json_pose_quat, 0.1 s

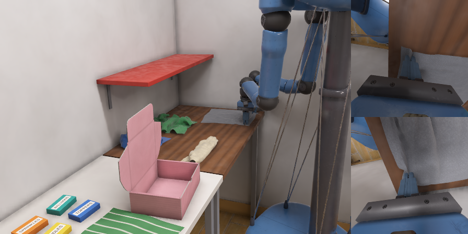R 425 -236 14, 1 -3 -100, 95 31 0, 2. L 362 -35 14, 0 0 -100, 95 31 0, 2. Base. Camera -588 1535 642, 66 -69 -31, -73 -68 -5
{"right": {"position": [0.425, -0.236, 0.014], "rotation": [0.013, 0.587, 0.809, -0.009], "gripper": 0.002}, "left": {"position": [0.362, -0.035, 0.014], "rotation": [0.001, 0.587, 0.809, 0.001], "gripper": 0.002}, "base": [0.000, 0.000, 0.000]}

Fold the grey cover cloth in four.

{"right": {"position": [0.425, -0.236, 0.017], "rotation": [0.013, 0.587, 0.809, -0.010], "gripper": 0.004}, "left": {"position": [0.362, -0.035, 0.020], "rotation": [0.000, 0.588, 0.809, 0.001]}}
